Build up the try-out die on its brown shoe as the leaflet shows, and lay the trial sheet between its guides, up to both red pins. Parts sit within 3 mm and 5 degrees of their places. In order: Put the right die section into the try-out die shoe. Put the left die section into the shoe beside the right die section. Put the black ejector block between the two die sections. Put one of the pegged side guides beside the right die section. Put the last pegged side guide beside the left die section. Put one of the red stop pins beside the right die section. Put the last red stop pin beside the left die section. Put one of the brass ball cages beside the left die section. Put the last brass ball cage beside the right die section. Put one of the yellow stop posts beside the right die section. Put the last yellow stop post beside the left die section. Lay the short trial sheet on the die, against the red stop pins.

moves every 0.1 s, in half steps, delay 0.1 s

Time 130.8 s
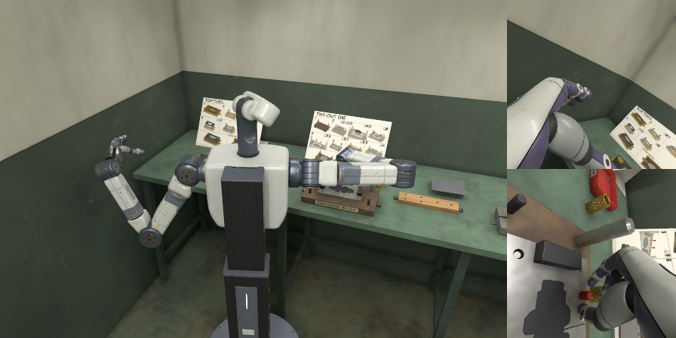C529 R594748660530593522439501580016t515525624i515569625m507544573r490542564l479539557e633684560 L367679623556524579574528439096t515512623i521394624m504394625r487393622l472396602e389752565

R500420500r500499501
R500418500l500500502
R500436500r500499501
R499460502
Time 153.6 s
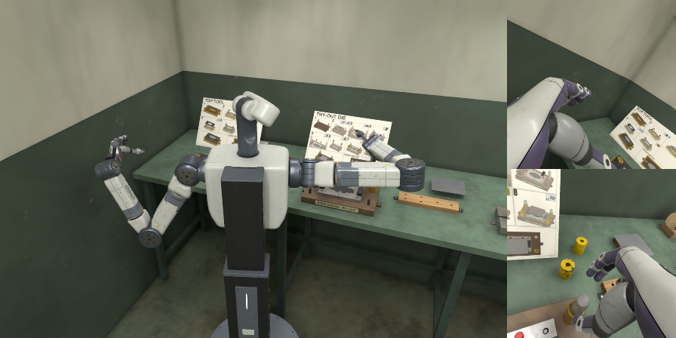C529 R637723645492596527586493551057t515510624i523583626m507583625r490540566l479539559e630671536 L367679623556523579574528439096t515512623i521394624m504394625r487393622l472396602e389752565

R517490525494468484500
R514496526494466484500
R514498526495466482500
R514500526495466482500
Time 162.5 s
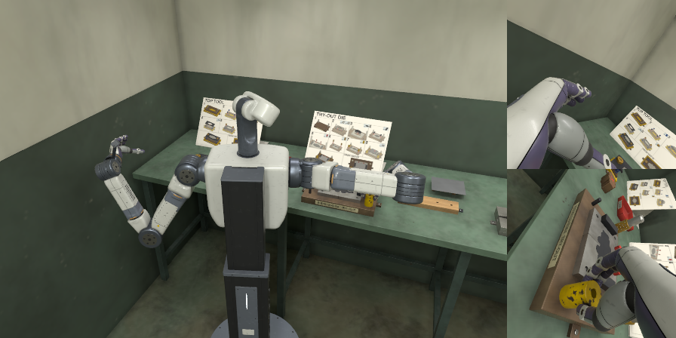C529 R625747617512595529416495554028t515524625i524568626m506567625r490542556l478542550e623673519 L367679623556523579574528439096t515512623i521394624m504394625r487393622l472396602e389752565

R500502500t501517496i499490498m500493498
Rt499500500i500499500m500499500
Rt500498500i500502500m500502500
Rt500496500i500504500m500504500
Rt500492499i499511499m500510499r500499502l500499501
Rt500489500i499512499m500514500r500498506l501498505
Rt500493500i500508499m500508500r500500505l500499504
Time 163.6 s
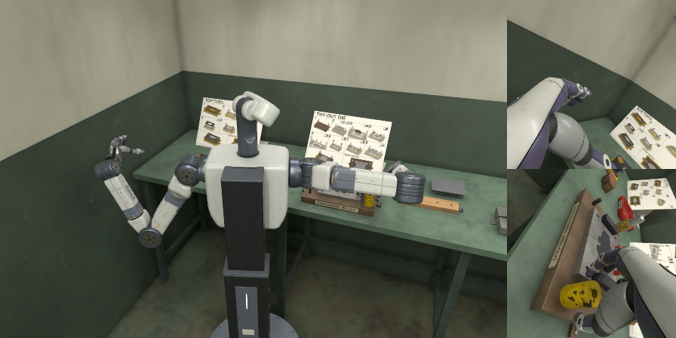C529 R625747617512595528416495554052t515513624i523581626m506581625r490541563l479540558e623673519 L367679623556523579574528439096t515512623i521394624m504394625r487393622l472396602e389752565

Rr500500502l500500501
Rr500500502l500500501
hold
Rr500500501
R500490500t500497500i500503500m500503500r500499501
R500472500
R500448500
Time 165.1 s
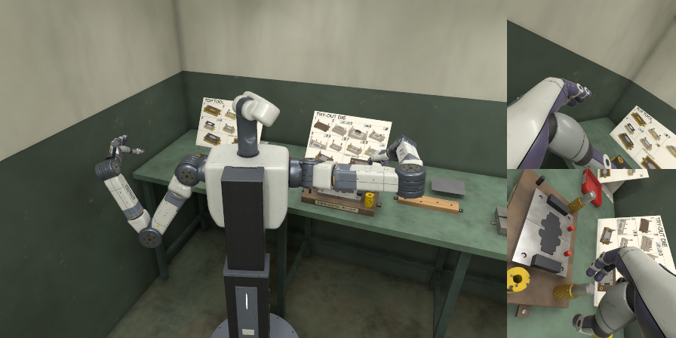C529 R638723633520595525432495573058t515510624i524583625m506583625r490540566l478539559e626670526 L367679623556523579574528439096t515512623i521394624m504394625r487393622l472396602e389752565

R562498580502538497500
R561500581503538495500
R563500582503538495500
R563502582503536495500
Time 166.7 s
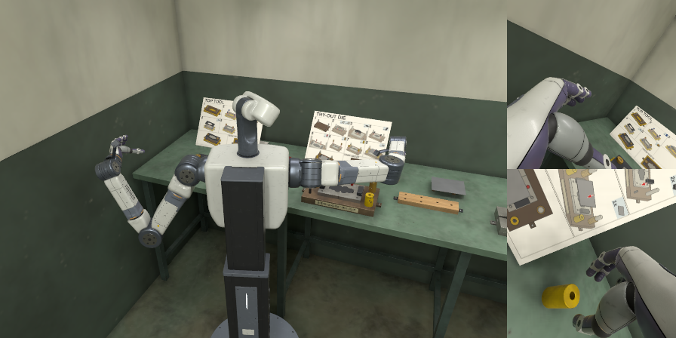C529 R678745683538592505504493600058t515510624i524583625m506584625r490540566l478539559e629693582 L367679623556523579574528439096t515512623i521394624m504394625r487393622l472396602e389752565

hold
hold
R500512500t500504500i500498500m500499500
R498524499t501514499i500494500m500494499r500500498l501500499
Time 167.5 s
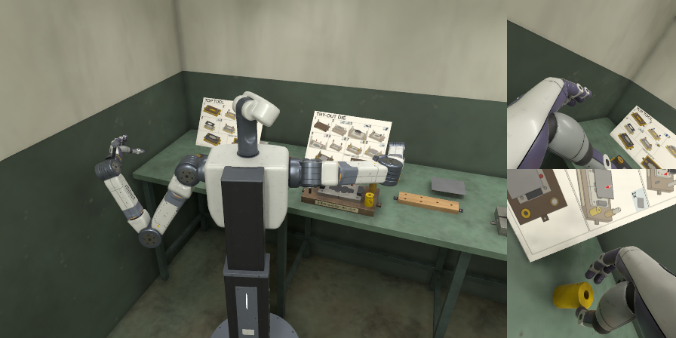C529 R678754683538592505504493600039t515522624i524576625m506577625r490540564l479539558e628695583 L367679623556523579574528439096t515512623i521394624m504394625r487393622l472396602e389752565

R500516500t499491501
Rt500497500i500501500
hold
hold
Rt500506500i500495500m500494500
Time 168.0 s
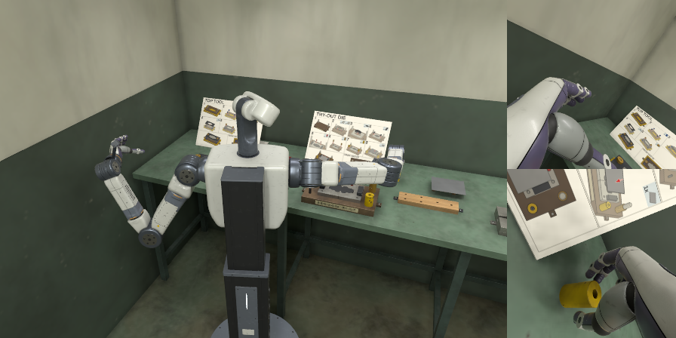C529 R678756683538592505504493600050t515514625i524579625m506580626r490540566l479539560e628696583 L367679623556523579574528439096t515512623i521394624m504394625r487393622l472396602e389752565

hold
Rt500505500i500495500m500494500
Rt500505500i500495500m500494500
Rt500505500i500495500m500494500
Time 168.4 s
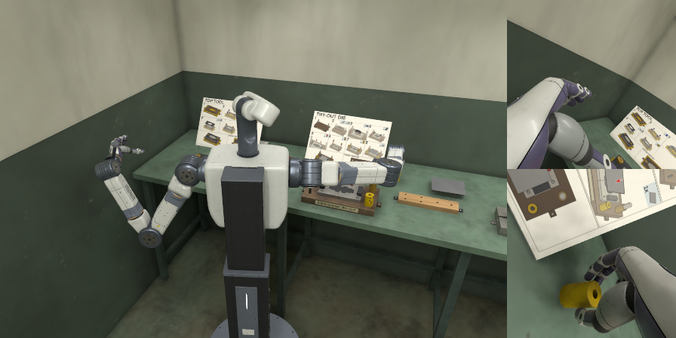C529 R678756683538592505504493600036t515521625i524573625m506572626r490540566l479539560e628696583 L367679623556523579574528439096t515512623i521394624m504394625r487393622l472396602e389752565

Rt500505499i500495500m500494499
Rt500500499i500495500m500499499
Rt500506499i500498500m500496499
Rt501519496i499493498m500491497r500500498l500500498
Rt502530491i498488496m500486495r500500497
R500490500t503532489i498486496m500484494r500500497l501500497
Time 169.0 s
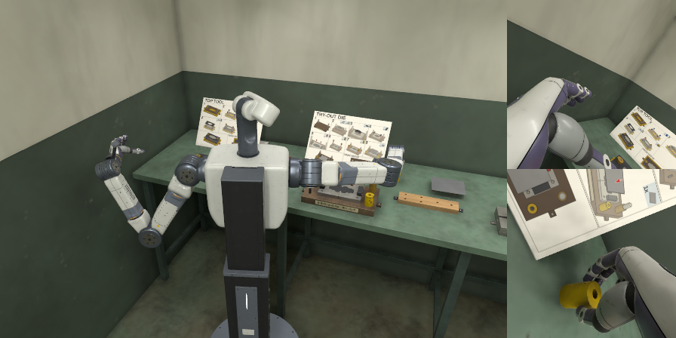C529 R678756683538592505504493600030t515524624i524569625m506569626r490540565l479539559e628696583 L367679623556523579574528439096t515512623i521394624m504394625r487393622l472396602e389752565

R498472499i498485496m500483494r500500497
R488446497502496501500r500500497l501501497
R471424490500488500500m499483493r500500497
R450418481500480500500t502531489r500500497l500500498
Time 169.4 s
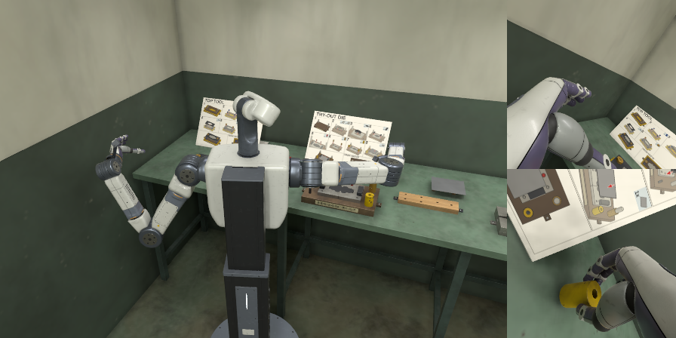C529 R677751683538593505503493600029t516525624i524568625m507569626r490540561l479540556e629694581 L367679624556524579574528439096t515512623i521394624m504394625r487393622l472396602e389752565

R431430474500470500500r500501497l500500498
R419450470500464500500
R414468470500462500500r500501498l500501498
R413478469501464503500
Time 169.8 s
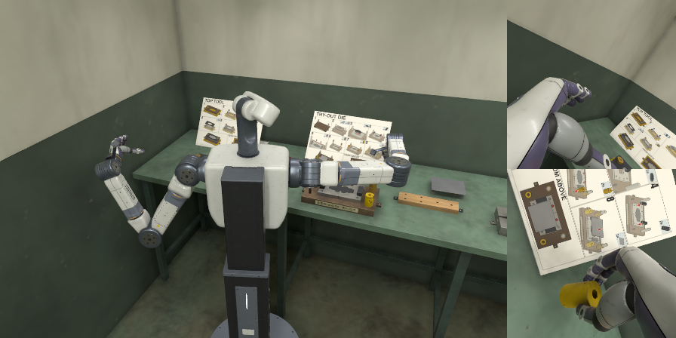C529 R664737678537592512483493598028t516525624i524568625m506568626r490541558l479540553e632688570 L367679623556524579574528439096t515512623i521394624m504394625r487393622l472396602e389752565

R411486468501462503500
R411488468499462502500r499501499l500501499
R413492469499462502500
R414494470499462502500
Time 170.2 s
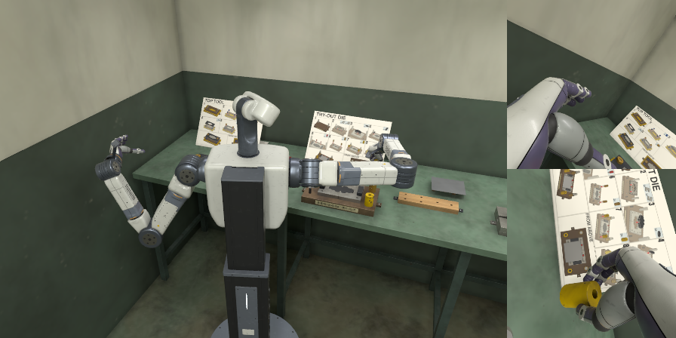C529 R643734671531592522455494589028t516525624i524568625m506568626r490542556l478541551e633682558 L367679623556524579574528439096t515512623i521394624m504394625r487393622l472396602e389752565

R413494469502462501500
R413492469502462501500
R416494468499462502500
R414494470499462502500
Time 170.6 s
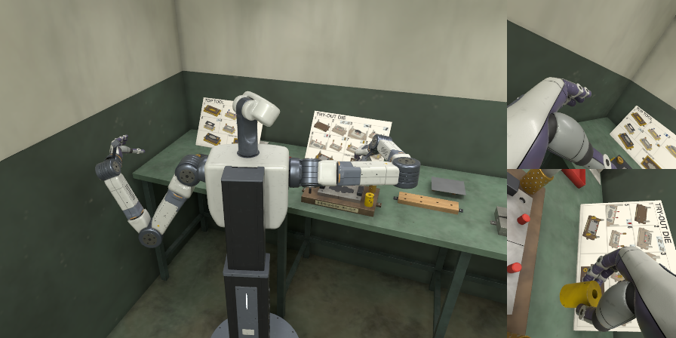C529 R625733665524592531432493573028t516525624i524568625m506568626r490542556l478542551e633679553 L367679623556524579574528439096t515512623i521394624m504394625r487393622l472396602e389752565

R414494470499462502500
R414494470499462502500
R414494470499462502500
R416494471500464500500
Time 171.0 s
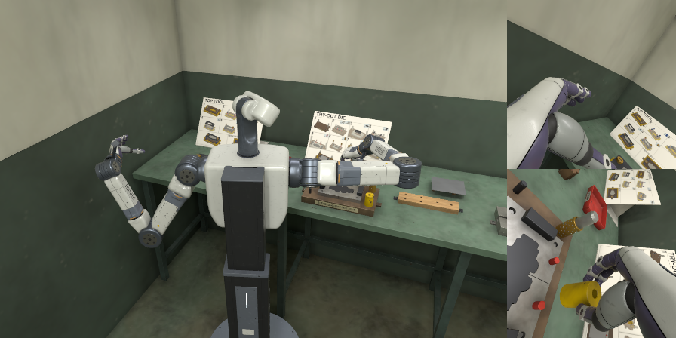C529 R606732658514592535415494552028t516525624i524568625m506568626r490542556l478542551e633678551 L367679623556524579574528439096t515512623i521394624m504394625r487393622l472396602e389752565

R414494470502462501500
R414494470501462503500
R416494471499464502500
R416498471499464502500
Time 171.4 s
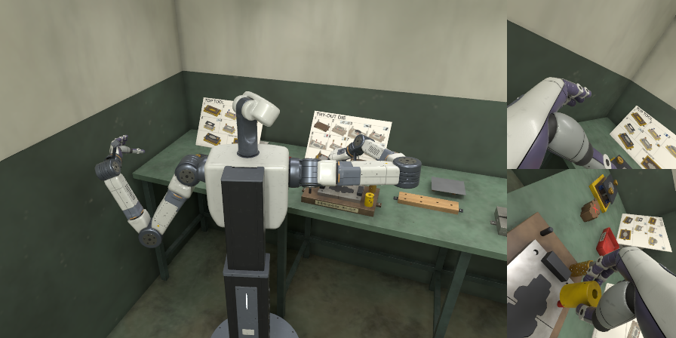C529 R588731652504592538404493527028t516525624i524568625m506568626r490542556l478542551e633679553 L367679623556524579574528439096t515512623i521394624m504394625r487393622l472396602e389752565

R416500471500462500500
R418506472500462500500t501531489m500484494r500501500
R419512473500464500500
R433520477499472502500
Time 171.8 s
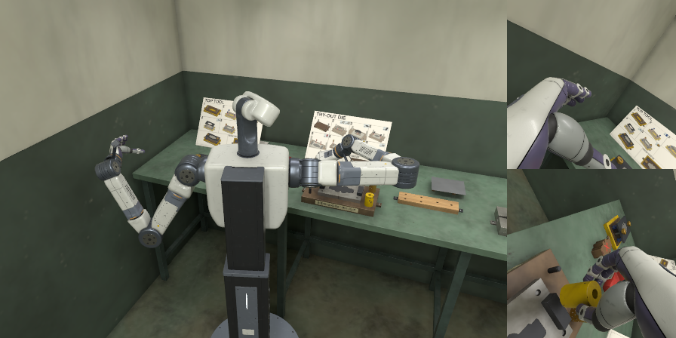C529 R570733646494592538400493499028t516525624i524568625m506568626r490542556l478542551e633683560 L367679623556524579574528439096t515512623i521394624m504394625r487393622l472396602e389752565

R459526485499482502500
R479522491500490500500
R493510496e500498507
Re501492503
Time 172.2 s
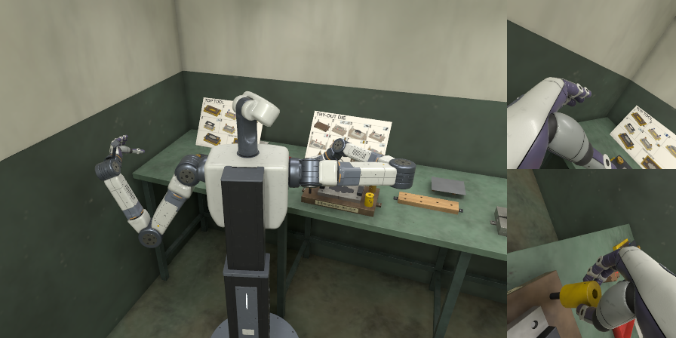C529 R562738643489592537401493487028t515525624i524568625m506568626r490543556l478542551e633685563 L367679623556524579574528439096t515512623i521394624m504394625r487393622l472396602e389752565

R500496500
hold
hold
R502502501496500499500
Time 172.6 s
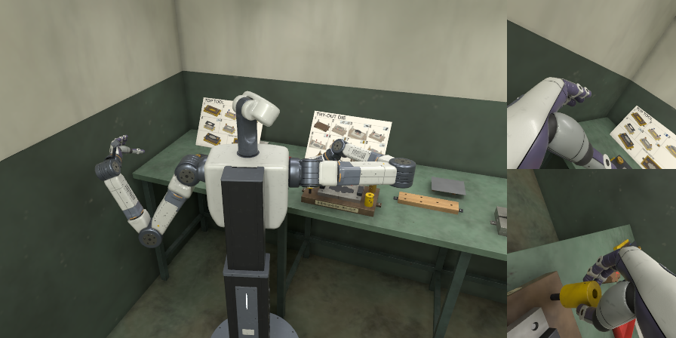C529 R562738643489592537401493487028t515525624i524568625m506568626r490543556l478542551e633685563 L367679623556524579574528439096t515512623i521394624m504394625r487393622l472396602e390752565

R502504501
R500506500497500498500
R500508500
R498508499
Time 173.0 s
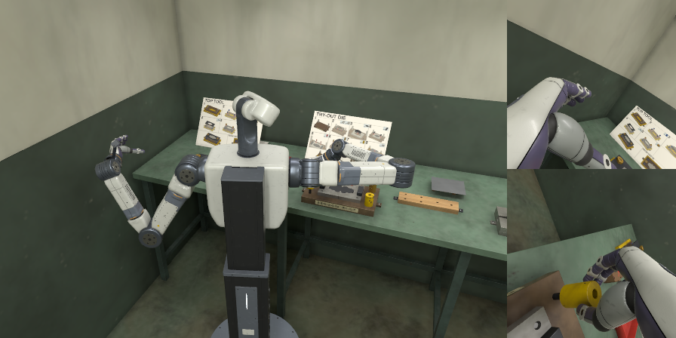C529 R562739643490593534401494487028t515525624i524568625m506568626r490543556l478542551e633686564 L367679623556524579574528439096t515512623i521394624m504394625r487393622l472396602e390752565

R498508499
R499512497
R501518498
R500520500
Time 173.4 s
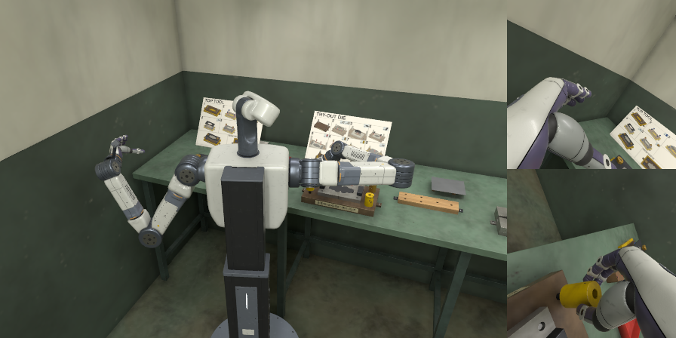C529 R562742643490594534401494488028t515525624i524568625m506569626r490543556l478542551e633686565 L367679623556524579574528439096t515512623i521394624m504394625r487393622l472396602e389752565

R500518500
R500516500
R500512500
R500506500
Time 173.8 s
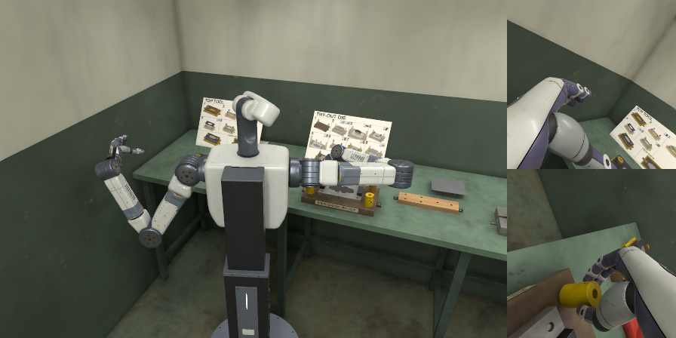C529 R562747643490594534401494488028t515525624i524568625m506569626r490543556l478542551e632687565 L367679623556524579574528439096t515512623i521394624m504394625r487393622l472396602e389752565

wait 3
R500502500t501516496i499493498m500491497
Rt500499500i500499500m500499500
Rt500498500i500502500m500502500
Rt500497500i500504500m500504500
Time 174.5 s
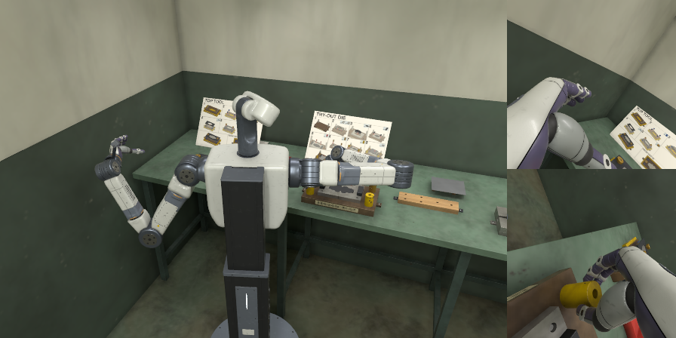C529 R562747643490593534401494488030t515523625i524569625m506569626r490543556l478542551e632687565 L367679623556523579574528439096t515512623i521394624m504394625r487393622l472396602e390752565

Rt500491500i500511500m500510500r500499502l500499501
Rt500489500i500512500m500511500r500499504l500500503
Rt500493500i500507500m500507500l500499503
Rt500498500m500502499r500499506l501498506
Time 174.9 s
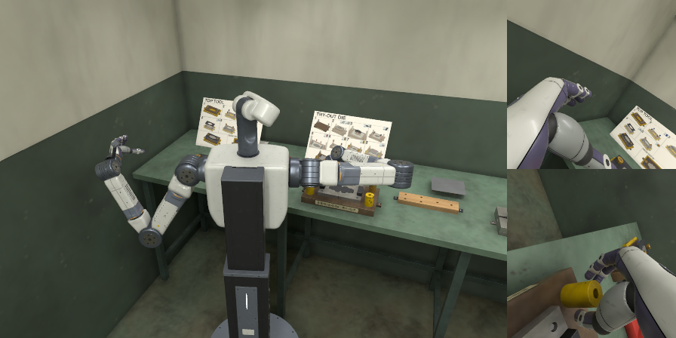C529 R562747643490593534401494488049t515515625i524579625m506579626r490542558l478541552e632687565 L367679623556523579574528439096t515512623i521394624m504394625r487393622l472396602e390752565

Ri500499500r500499505
Rt500501500r500499505l500500503
R500490500r500500502l500500502
R500472500r500500501
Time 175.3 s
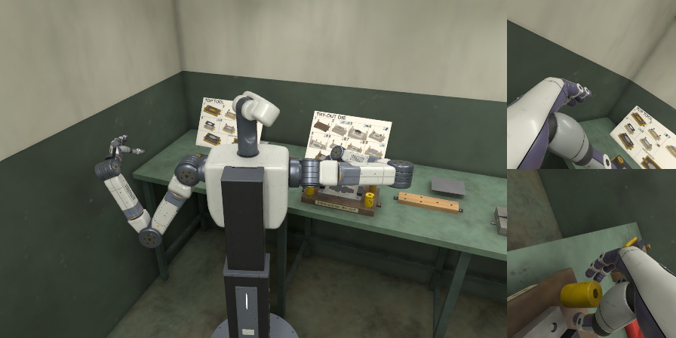C529 R562747643490593534401494488052t515513625i524580625m506581625r490540565l478540558e632687565 L367679623556523579574528439096t515512623i521394624m504394625r487393622l472396602e390752565

R500448500
R500426500
R500412500
R500400500
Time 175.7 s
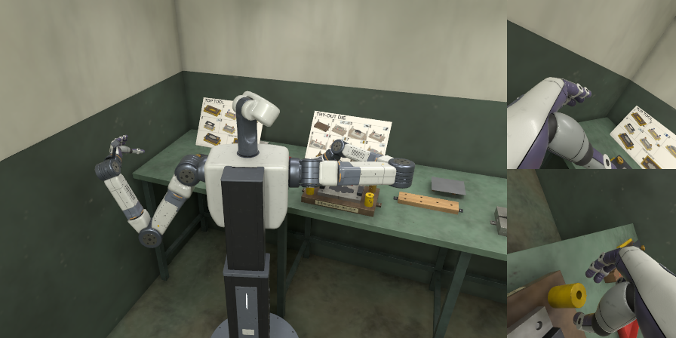C529 R562737643490593534401494488052t515513625i524580625m506581625r490540566l478539559e633685564 L367679623556523579574528439096t515512623i521394624m504394625r487393622l472396602e390752565

R500394500
R500392500
R499396502
R499402502
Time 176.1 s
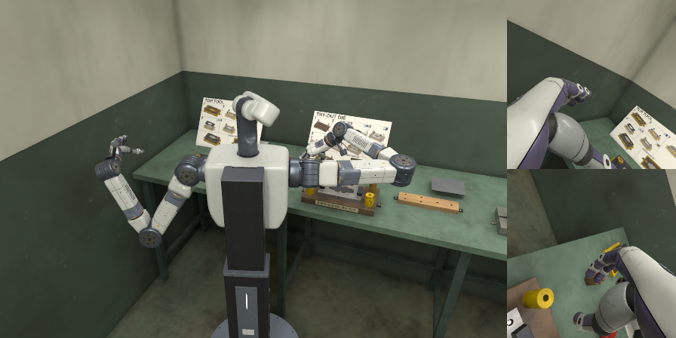C529 R562712643490593534401494488052t515513625i524580625m506581625r490540566l478539559e633683566 L367679623556523579574528439096t515512623i521394624m504394625r487393622l472396602e390752565

R500416500
R500438500
R500464500
R500486500
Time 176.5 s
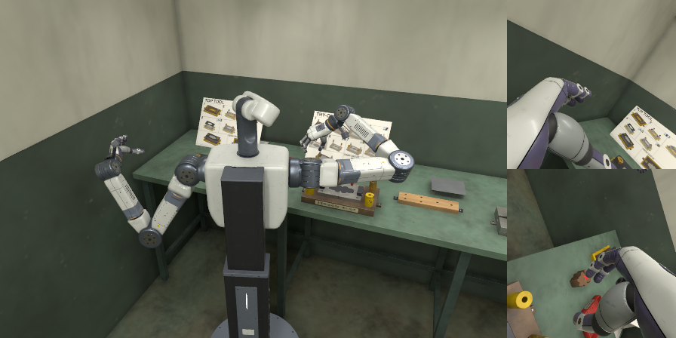C529 R562697643490593534401494487052t515513625i524580625m506581625r490540566l478539559e632682570 L367679623556523579574528439096t515512623i521394624m504394625r487393622l472396602e390752565

hold
hold
hold
R499510502e499502497 L500508500e500508500
R500524500e499516497 L500524500e500524500
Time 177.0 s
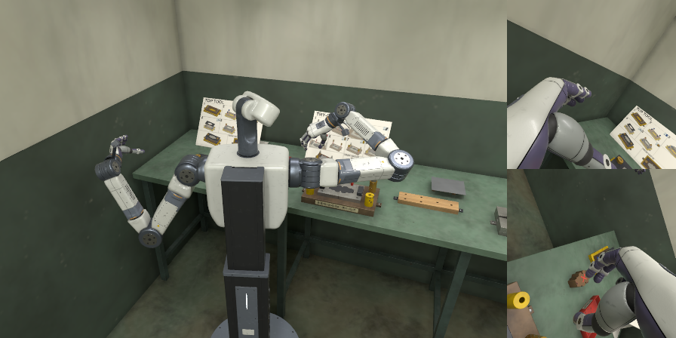C529 R562695643490593534401494487052t515513625i524580625m506581625r490540566l478539559e632682571 L367679623556524579574528439096t515512623i521394624m504394625r487393622l472396602e390752565

R500538500e501536498 L500540500e501538498
R502550501e499544497 L500550500e506546499
R502552501e501544496 L500552500e507548500
R500548500e499544497 L500548500e504546501
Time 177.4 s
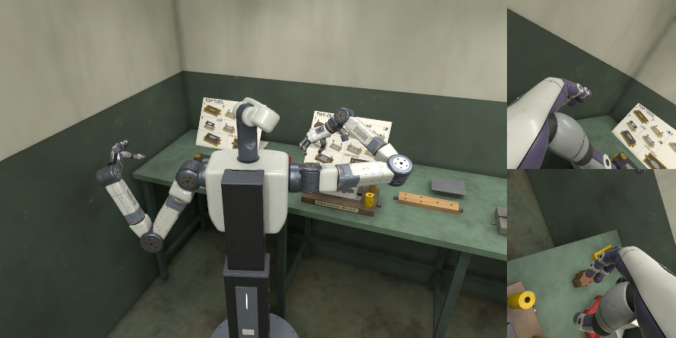C529 R562705643490593534401494487052t515513625i524580625m506581625r490540566l478539559e632690570 L367688623556523579574528439096t515512623i521394624m504394625r487393622l472396602e391762565

R500544500e500544500 L500542500e500542500
R500542500e500544500 L500542500e500542500
R500540500e500542500 L500540500e498540499
R500538500e500540500 L500540500e498540499
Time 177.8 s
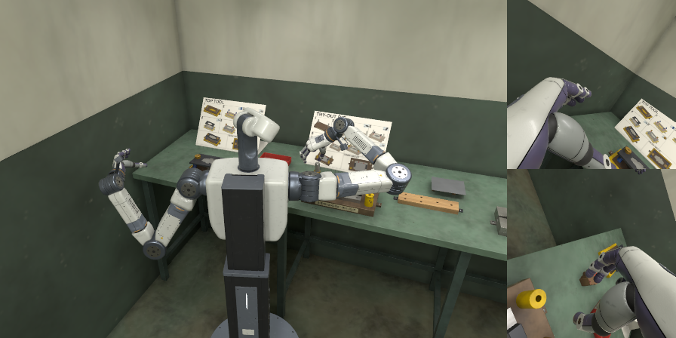C529 R562713643490593534401494487052t515513625i524580625m506581625r490540566l478539559e632697570 L367696623556523579574528439096t515512623i521394624m504394625r487393622l472396602e391768565

R500536500e499540502 L500536500e493538500
R500524500e499536504 L500524500e487530501
R500510500 L500510500
hold
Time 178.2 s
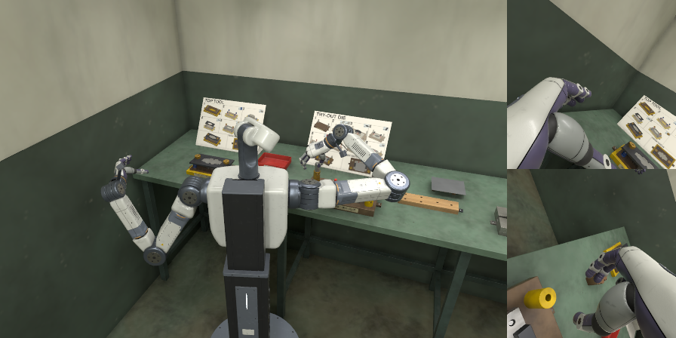C529 R562720643490593534401494487052t515513625i524580625m506581625r490540566l478539559e632706571 L367704623556523579574528439096t515512623i521394624m504394625r487393622l472396602e389777565

hold
hold
hold
hold
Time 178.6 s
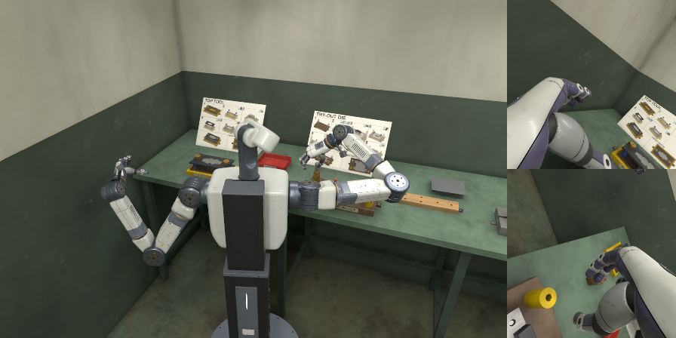C529 R562720643490593534401494487052t515513625i524580625m506581625r490540566l478539559e632706571 L367704623556524579574528439096t515512623i521394624m504394625r487393622l472396602e390777565

R506502506500504500500
R515504517499514502500
R529506532496528502500
R547508545494540501500
R565510557495554504500
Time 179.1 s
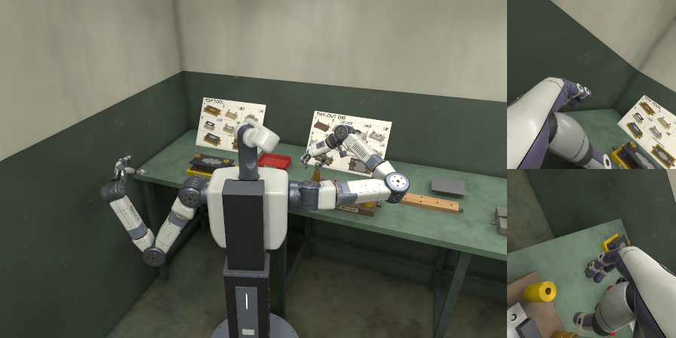C529 R565721647493594534400493498052t515513625i524580625m506581625r490540566l478539559e632706570 L367704623556523579574528439096t515512623i521394624m504394625r487393622l472396602e390777565

R583512567495564504500
R604514571496574507500
R624514573499582509500
R647514568502590511500
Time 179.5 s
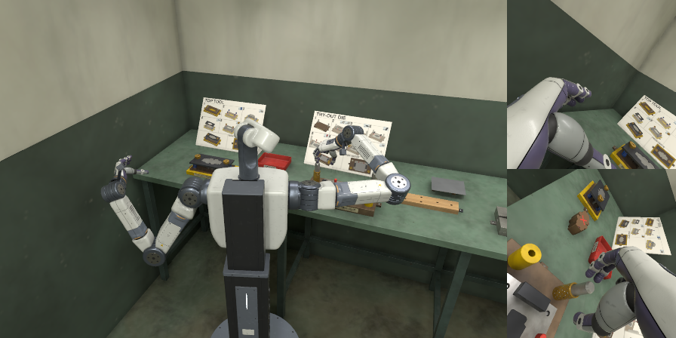C529 R583723660504595530410491543052t515513625i524580625m506581625r490540566l478539559e632706568 L367704623556523579574528439096t515512623i521394624m504394625r487393622l472396602e390777565

R668516561507594512500
R686514549511596512500
R699510533517596511500
R709506514522594510500
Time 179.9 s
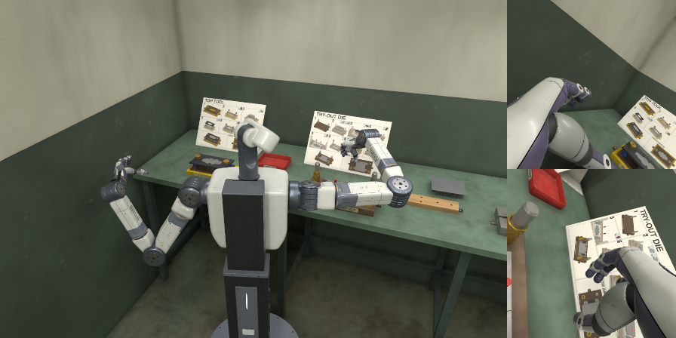C529 R623727674515595526466480592052t515513625i524580625m506581625r490540566l478539559e633705561 L367704623556523579574528439096t515512623i521394624m504394625r487393622l472396602e390777565

R708502494527586506500
R705496473531580504500
R696492454533572500500
R683488441534562496500e499494468
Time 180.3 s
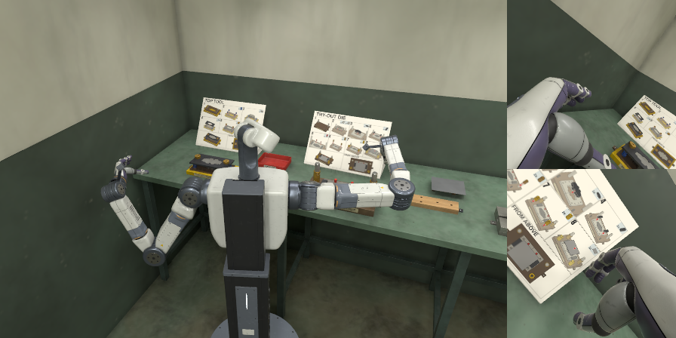C529 R667727672527591531525462589052t515513625i524580625m506581625r490540566l478539559e633704554 L367704623556523579574528439096t515512623i521394624m504394625r487393622l472396602e390777565

R665486432532554495500e497500472 Le496502502
R644484427529546493500
R622482428527536492500
R604488430523528491500
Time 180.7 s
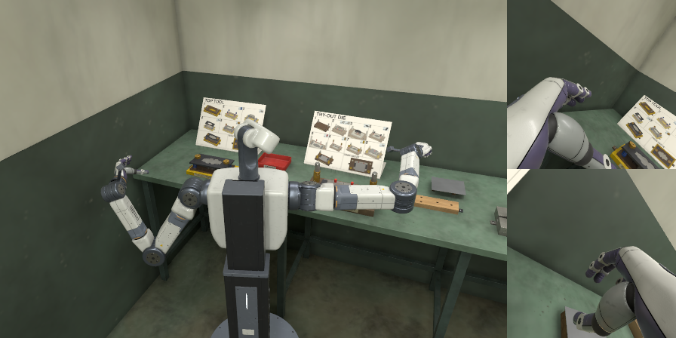C529 R697724660541583537550445567052t515513625i524580625m506581625r490540566l478539559e633703550 L367704623556523579574528439096t515512623i521394624m504394625r487393622l472396602e389777565

R586488435519522493500
R565490445514518493500
R549492455511514495500
R533494469507508497500
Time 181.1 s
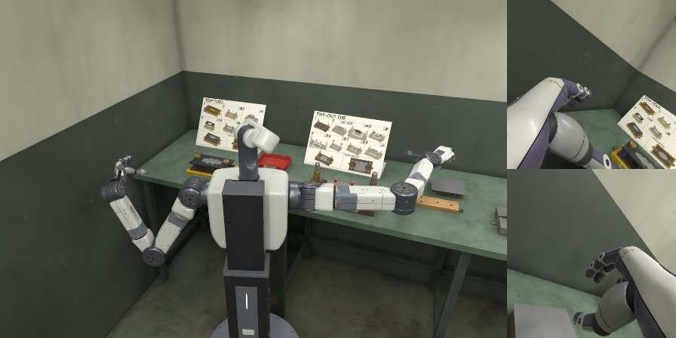C529 R718721646552575541558434548052t515513625i524580625m506581625r490540566l478539559e632702546 L367704623556523579574528439096t515512623i521394624m504394625r487393622l472396602e389777565

R519496482504504498500
R508498491
hold
hold
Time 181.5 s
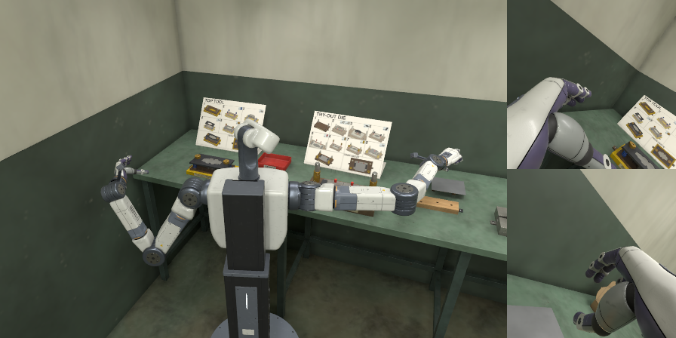C529 R721720642554573541558432544052t515513625i524580625m506581625r490540566l478539559e632702545 L367704623556523579574528439096t515512623i521394624m504394625r487393622l472396602e389777565

hold
R499518502t500511500i500489500m500490500
R499538502t500512500i500488500m500488500
R502564501t500507500i500493500m500492500
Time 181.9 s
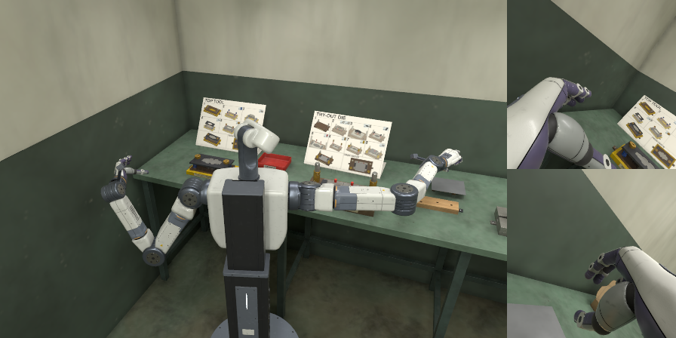C529 R721723642554573541558432544041t515519625i524574626m506575625r490540566l478539559e632702545 L367704623556523579574528439096t515512623i521394624m504394625r487393622l472396602e389777565

R503580499t501508498i499496499m500497499l501500499
R500588500t500503500i500498500m500497500l501500500
R499586502t501508498i500495499m500496499r500500499l500500499
R499566502t501518495i499490498m499490497r500500497l500500498
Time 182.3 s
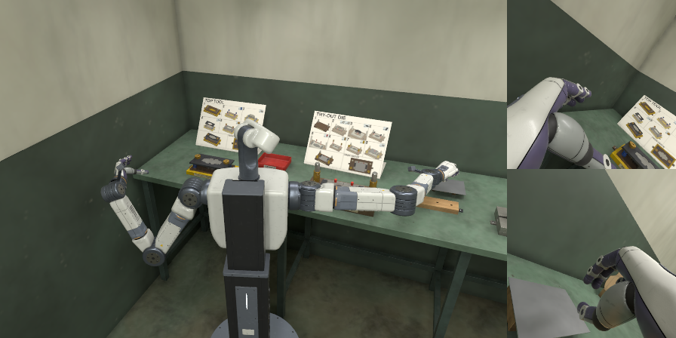C529 R721740642554573541558432545026t515527624i524568625m506568625r490540566l479539559e632705547 L367704623556523579574528439096t515512623i521394624m504394625r487393622l472396602e389777565

R500544500t500504499i500498500m500498500r500500501l500500501
R498524499t499493502i500504501m500503502
Rt499488503r500500502
hold
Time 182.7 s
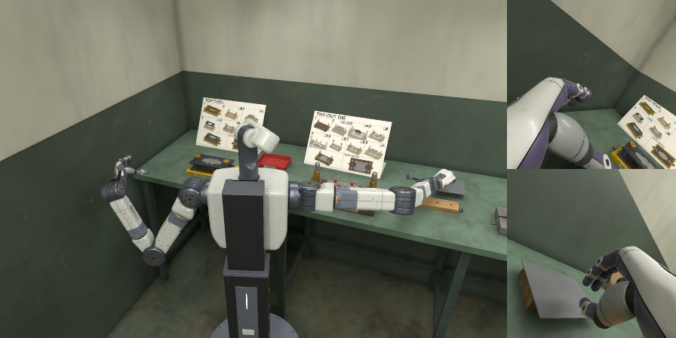C529 R721748642554573541558432545020t515531623i523566625m506566625r490540566l479539560e632706549 L367704623556524579574528439096t515512623i521394624m504394625r487393622l472396602e389777565

hold
R500482500
R502462501
R500438500
